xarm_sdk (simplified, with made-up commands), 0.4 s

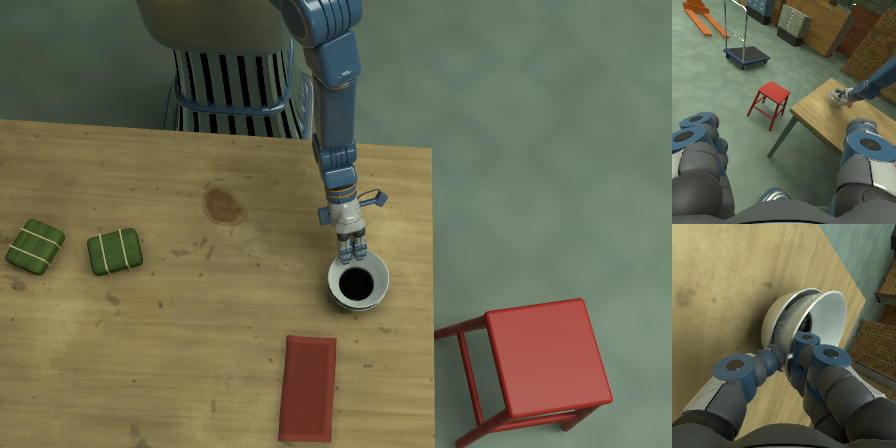R 315 -636 86, 21 -62 -75, 24 -71 66, 0, tips 0 -10 115, 15 11 120, -15 11 120. L 376 60 322, 49 -81 -33, -71 -59 39, 115, tips 0 72 116, 15 -71 117, -15 -71 117. Camera 230 -1072 1325, 4 37 -93, 100 4 6
right.set_servo_cartesian([314.9, -635.6, 85.5, 138.9, -0.3, 18.7])
right.set_gripper_position(0)
right.move_thumb(0.0, -10.0, 114.9)
right.move_index(15.0, 10.9, 120.1)
right.move_middle(-15.1, 11.5, 120.4)
left.set_servo_cartesian([375.7, 60.2, 321.7, 129.9, -59.2, -4.6])
left.set_gripper_position(850)
left.move_thumb(0.0, 72.0, 115.6)
left.move_index(15.2, -70.7, 117.3)
left.move_middle(-15.2, -70.7, 117.3)

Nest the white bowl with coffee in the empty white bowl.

right.set_servo_cartesian([315.2, -635.4, 82.8, 138.7, -0.3, 18.7])
right.move_thumb(0.0, 9.0, 98.9)
right.move_index(17.0, -11.1, 104.1)
right.move_middle(-16.6, -13.0, 102.9)
left.set_servo_cartesian([375.8, 60.4, 321.6, 129.8, -59.2, -4.6])
